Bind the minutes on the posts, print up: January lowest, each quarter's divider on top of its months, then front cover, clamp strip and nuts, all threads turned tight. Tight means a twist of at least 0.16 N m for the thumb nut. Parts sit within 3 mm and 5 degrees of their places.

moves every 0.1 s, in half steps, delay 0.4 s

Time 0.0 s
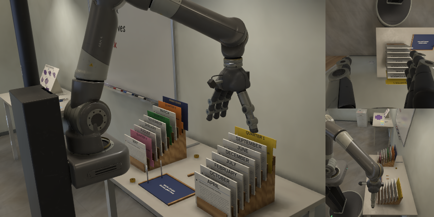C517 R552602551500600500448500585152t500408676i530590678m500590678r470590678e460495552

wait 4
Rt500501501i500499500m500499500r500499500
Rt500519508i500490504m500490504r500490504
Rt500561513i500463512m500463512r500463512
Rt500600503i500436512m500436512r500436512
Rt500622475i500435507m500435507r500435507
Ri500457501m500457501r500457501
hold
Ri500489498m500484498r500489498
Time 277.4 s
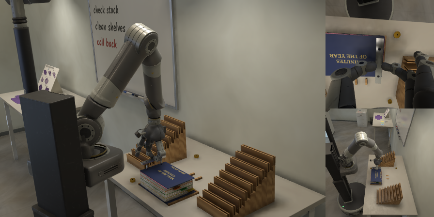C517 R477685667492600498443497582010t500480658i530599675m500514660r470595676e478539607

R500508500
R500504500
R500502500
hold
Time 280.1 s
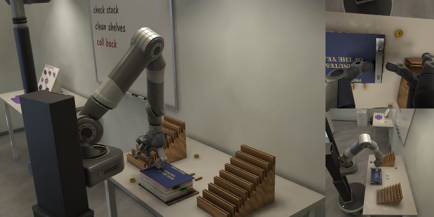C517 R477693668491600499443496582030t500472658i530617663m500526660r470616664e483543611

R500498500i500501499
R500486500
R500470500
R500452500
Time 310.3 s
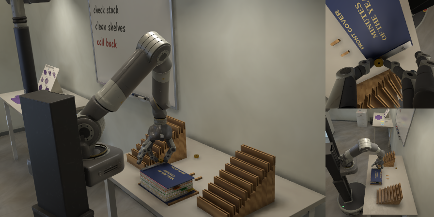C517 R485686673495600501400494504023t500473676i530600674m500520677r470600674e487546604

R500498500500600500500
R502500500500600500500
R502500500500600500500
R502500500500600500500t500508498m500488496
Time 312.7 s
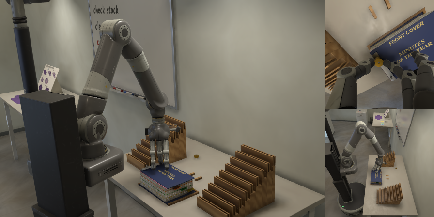C517 R485686672500600495488495401021t500475676i530595676m500519677r470594676e450534637

hold
Rm500490496
Rt500504499m500495499
R498500498500498500500t500499500m500501500
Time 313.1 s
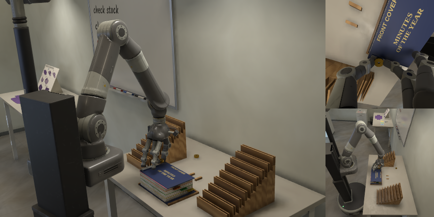C517 R485686672497600495441494419021t500475676i530595676m500519677r470594676e447534640

Rt500498500m500502500
Rt500497500m500503500
Rt500497500m500504500
Rt500497500i500502499m500505500r500502499
hold
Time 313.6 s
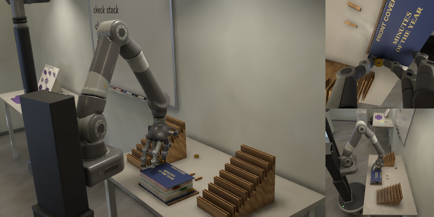C517 R485686672497600495441494420022t500474676i530595676m500519677r470594676e447534640

Rt500500499i500511494m500503500r500511495
Ri500516491m500502500r500519490
Ri500516490m500502501r500517490
Ri500515490r500516489
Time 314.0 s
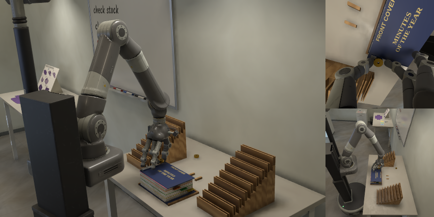C517 R485686672497600495441494419029t500471676i530595676m500523677r470594676e447534640

Ri500511492r500513490
R500498500500482500500i500508494e507498491
R500498500500452500500i500507495r500506495
R502500498500426500500i500505496
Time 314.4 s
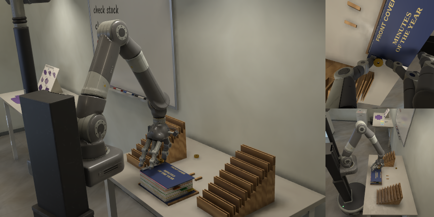C517 R485686672497600495441494419033t500470676i530609668m500526678r470610668e447534640

R502500500500408500500
R500500500500398500500
R500500498500396500500i500503497
R500500500500396500500i500503497
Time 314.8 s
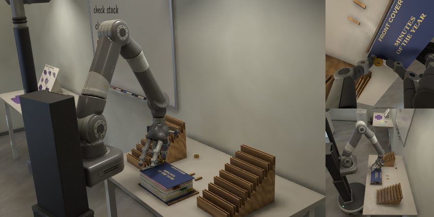C517 R485686672497600495456494410034t500470675i530622659m500527678r470623658e448534638

R502500502500396500500e521496476
R502500500500398500500
R502500500500398500500i500503497
R500500500500396500500
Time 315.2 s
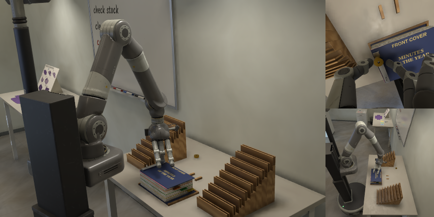C517 R485686672502600494530494405034t500470675i530621660m500527678r470624657e451533635

R500500500500396500500i500503497
R500500500500398502500i500503497
R500500500500396502500i500503497
R500500502500396500500i500506494e534504466
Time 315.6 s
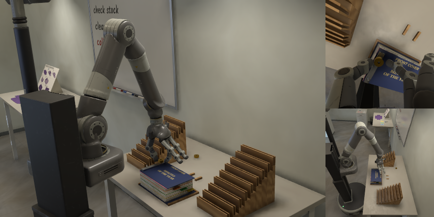C517 R485686672505600497585494447034t500470675i530620661m500527678r470624657e455533631

R498500502500396500500
R500500500500396500500
R500500500500398500500
R500500500500398502500
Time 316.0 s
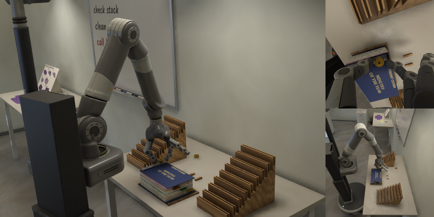C517 R485686673505600502593494535034t500470675i530618663m500527678r470624657e460533625

R500500500500400502500
R500500500500402500500
R498500500500400500500e542522467
R498500498500400500500
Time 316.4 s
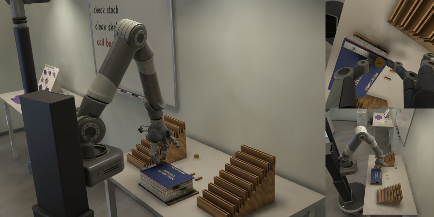C517 R485686673503600505539494592034t500470675i530619662m500527678r470624657e468535618

R500500498500402500500
R500500500500402500500
R500500500500400500500
R500502500500400500500
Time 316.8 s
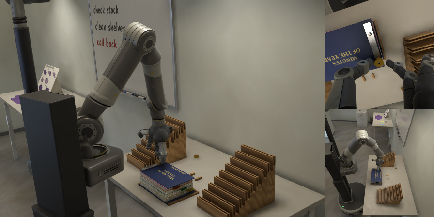C517 R484686673498600505463494593034t500470675i530619662m500527678r470624657e477539610

R500502500500402500500e530526486
R500500500500404500500
R500500498500416500500
R500500498500434500500
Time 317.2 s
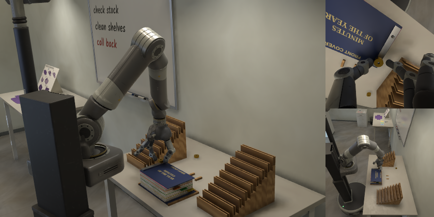C517 R484686673495600503409494540034t500470675i530619662m500527678r470624657e484544605

R498500500500464500500
hold
hold
Rt500499501m500499500
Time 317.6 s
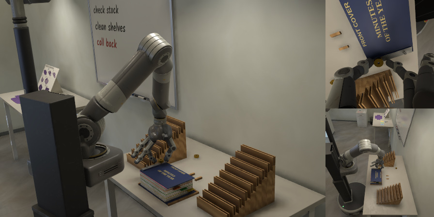C517 R485686672494600499405494470034t500470675i530619662m500527678r470624657e490549602

Rm500494500
hold
Rm500494500
Rt500503499m500497499
Rt500507498i500504497m500494497r500497503
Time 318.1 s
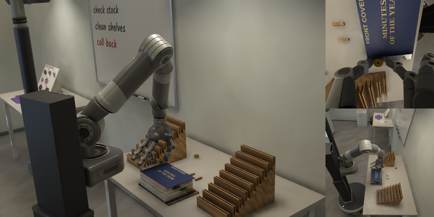C517 R484686672495600498411494455034t500470676i530619662m500527678r470624657e490549602

Rt500506500i500506495m500498500r500501500
Rt500501500m500499500
Rt500504499i500501499m500494499r500498502
Rt500507498i500495504m500488496r500494505
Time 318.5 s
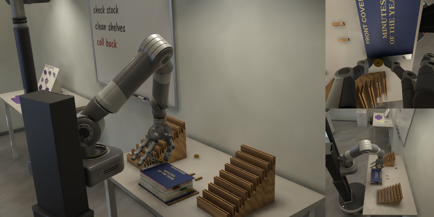C517 R484686672495600498411494456028t500469676i530619662m500521678r470624657e490549602

Rt500508497i500491507m500487495r500491507
Rt500510497m500487495r500491507
R500498500i500492506r500492506
Ri500492505m500488496r500492505
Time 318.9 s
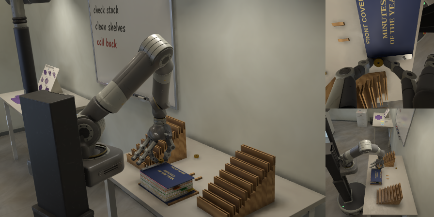C517 R485686672495600498411494456026t500471676i530624658m500520678r470624658e490549602

Ri500492505r500492505
R500498500500518500500i500492505r500492505
R500498500500546500500i500492505r500492505e494494501
R500498500500570500500i500492505r500493504
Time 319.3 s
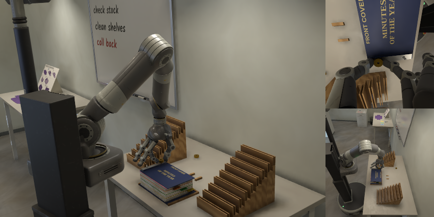C517 R484686672495600498411494456023t500472676i530615665m500518677r470613666e490549602

R500498500500588500500i500492504m500487495
R500498502500598500500
R500498502500600500500i500496502r500498501e474478513
R500498502500600500500i500496501r500498501
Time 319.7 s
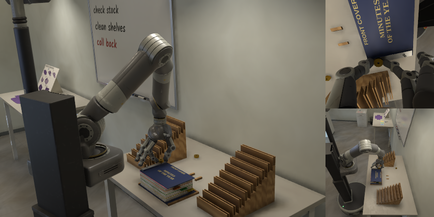C517 R484686672494600499404494471023t500472676i530605671m500518678r470604672e490549602

R500500500500600500500
R500500500500600500500
R502498498500600500500
R502498498500600500500
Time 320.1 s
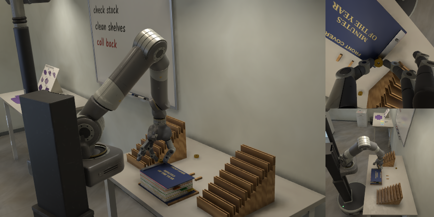C517 R484686673495600503409494542022t500473676i530597675m500518678r470599675e485544605

R500500498500600500500e467484524
R500500498500600500500
R500498496500602500500
R500498496500604500500
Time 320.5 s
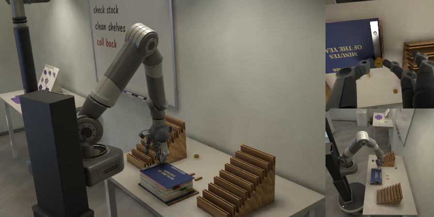C517 R485686673498600506465494593021t500474675i530594676m500518678r470598675e476538610

R500500496500604500500
R500498496500604502500t500506498r500499500
R499498496500604502500
R499500496500604500500
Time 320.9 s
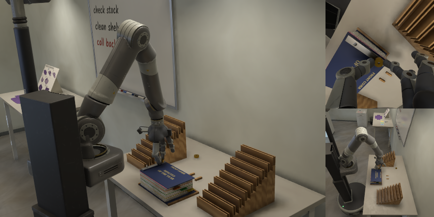C517 R485686673502600506531494595021t500474675i530594676m500519678r470598675e468535617

R499500496498604500500m500486495r500497501
R497498496498604500500e479500526
R497500496500606500500
R497500496500606500500
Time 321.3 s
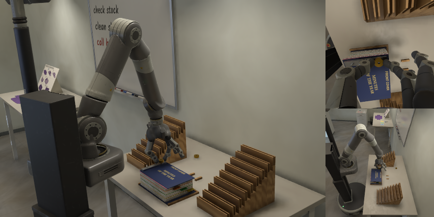C517 R485686673505600503590494543021t500474675i530594676m500519678r470597676e461533624

R496498498500604502500
R496500498500604502500
R496500498498604500500
R496498500498604500500
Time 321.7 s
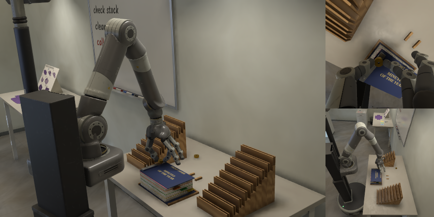C517 R486686672506600498589494455021t500474675i530594676m500518678r470595676e456533630

R496500500500604500500e488504513
R496500500500600500500
R496498500500588500500
R498500502500566500500
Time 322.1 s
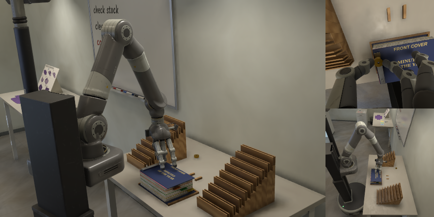C517 R485686672502600495528494404021t500473676i530594676m500518677r470594676e451533635

R498500500500536500500
hold
hold
Rt500505499m500492497
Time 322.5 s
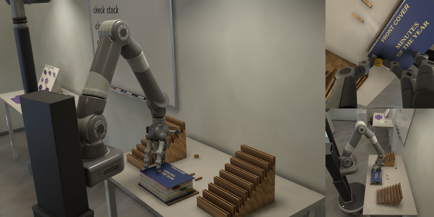C517 R485686672498600495455494411021t500473676i530594676m500517677r470594676e448534638

Rt500502499m500498499
Rt500499500m500501500
Rt500498500m500502500
Rt500497500m500503500
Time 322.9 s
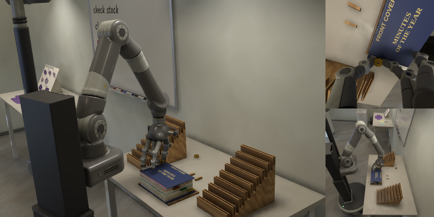C517 R485686672497600495441494419021t500473676i530594676m500517677r470594676e448534639

Rt500496500m500504500
Ri500504498m500505500r500504498
Rt500499500i500513494m500506500r500514493
Rt500502500i500520489m500505500r500517491
Ri500522487r500516490
Ri500517488r500516489
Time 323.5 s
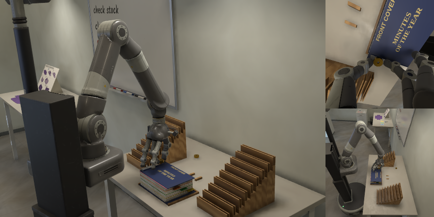C517 R484686672497600495441494419029t500469676i530594676m500521678r470594676e448534639

Ri500511492m500501500r500513490
R500500500500494500500i500506495r500510492
R500500500500468500500
R502500500500438500500r500505496
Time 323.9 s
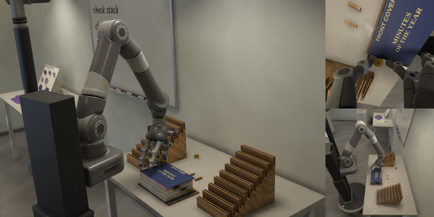C517 R484686672497600495441494419034t500469676i530613666m500526678r470610668e448534639

R500500500500416500500
R500498500500402500500r500503497
R500498500500396500500
R502500500500394500500
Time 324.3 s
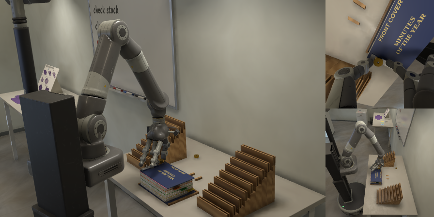C517 R485686672498600495457494410034t500470676i530625657m500527678r470621660e448534639

R502500500500394500500
R500500500500396500500
R500500500500396500500
R500500500500396500500e525498475
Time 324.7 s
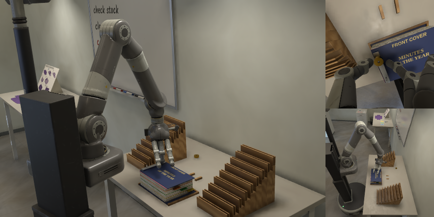C517 R485686672502600495531494405034t500470676i530625657m500527678r470625657e450533636

R502500502500396500500
R502500500500396500500
R498500500500396500500
R498500500500396500500
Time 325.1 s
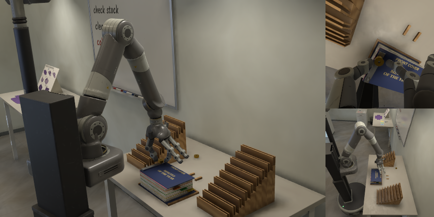C517 R485686672506600498590494458034t500470676i530624657m500527678r470625657e454533631

R500500500498396500500
R500500502498396500500e539510464
R500500502500398502500
R502500500500400502500
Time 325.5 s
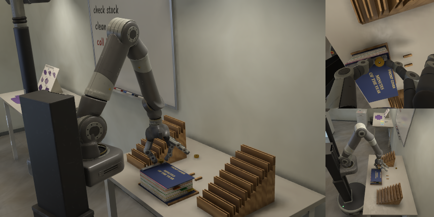C517 R485686673506600503593494537034t500470676i530624657m500527678r470625657e459532625

R500500500500400500500
R498500500500400500500
R498500498500400500500
R500500498500400502500
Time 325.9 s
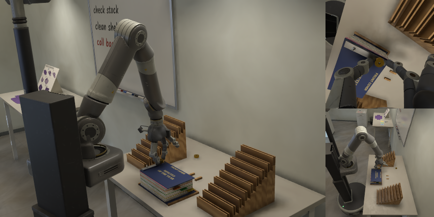C517 R485686673502600505538494592034t500470676i530624657m500527678r470625657e467534618

R500500500500400500500
R500500500500400500500
R498500500500400500500e539528477
R500500500500400500500
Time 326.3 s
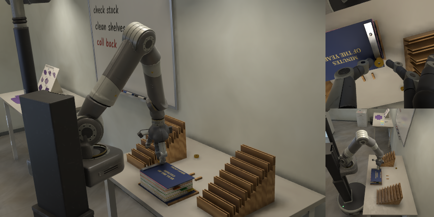C517 R485686673498600505461494592034t500470676i530624657m500527678r470625657e475538611

R500502498500400500500
R500502500500400500500
R500500500500408500500
R500500500500422500500
